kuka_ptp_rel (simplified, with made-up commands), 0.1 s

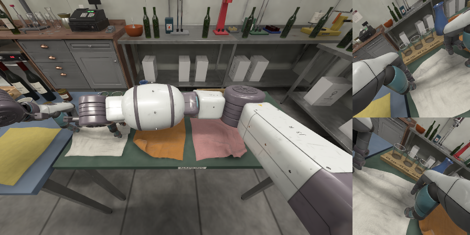R joints 107 4 -89 105 39 -97 98, 615 263 863, 0 4 -100, 100 0 0, 31, tips 21 22 153, 22 94 155, 9 55 92. L joints 97 92 -76 125 62 -50 43, 602 453 892, 0 -4 -100, -100 1 0, 0, tips 23 -47 154, 26 -65 155, 9 -56 79. Torso joints 382. Base. Head 0 46. Camera 233 0 1333, 70 0 -72, 0 -100 0

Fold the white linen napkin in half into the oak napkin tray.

R: PTP_REL {A1 -0.38, A2 0.03, A3 -0.30, A4 -0.24, A5 -0.44, A6 0.35, A7 0.00}
R: GRIP(31.3)
